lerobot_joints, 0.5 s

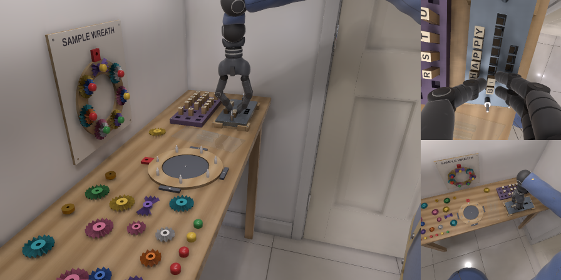R joints 120 48 -127 96 -77 19 -70, 776 -431 60, -5 -2 -100, -92 -39 5, 14, tips 0 -19 176, 15 16 178, -15 19 178. Torso joints 510. Base. Camera 218 540 478, 51 -74 -45, -83 -56 0
{"j1.pos": 120.3, "j2.pos": 48.1, "j3.pos": -127.1, "j4.pos": 96.4, "j5.pos": -77.1, "j6.pos": 19.0, "j7.pos": -69.7, "grip.pos": 9, "thumb_x.pos": 0.0, "thumb_y.pos": -19.1, "thumb_z.pos": 175.6, "index_x.pos": 15.2, "index_y.pos": 16.4, "index_z.pos": 177.9, "middle_x.pos": -15.2, "middle_y.pos": 18.7, "middle_z.pos": 178.4, "t1.pos": 509.9, "forward.pos": 0.0, "left.pos": 0.0, "turn_left.pos": 0.0}

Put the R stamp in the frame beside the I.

{"j1.pos": 119.0, "j2.pos": 43.0, "j3.pos": -126.1, "j4.pos": 88.2, "j5.pos": -76.6, "j6.pos": 21.7, "j7.pos": -69.5, "grip.pos": 11, "thumb_x.pos": 0.0, "thumb_y.pos": -20.4, "thumb_z.pos": 177.2, "index_x.pos": 15.2, "index_y.pos": 18.4, "index_z.pos": 177.9, "middle_x.pos": -15.2, "middle_y.pos": 18.5, "middle_z.pos": 178.4, "t1.pos": 508.7, "forward.pos": 0.0, "left.pos": -0.1, "turn_left.pos": 0.0}
